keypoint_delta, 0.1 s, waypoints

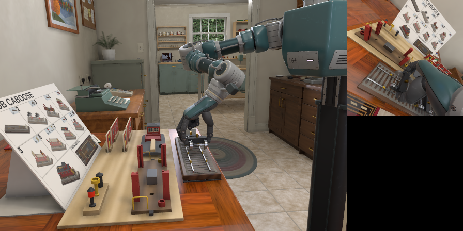R 65 266 785, 1 100 2, -100 1 -7, 54, tips 15 12 125, 24 81 125, 6 81 125, -10 42 56, -22 41 51. Base. Camera 358, -1 23 97, 100 3 0

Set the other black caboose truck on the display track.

R501526500487499500515500502t501519498i499490499m500491498r500500500l501499501 B500499500
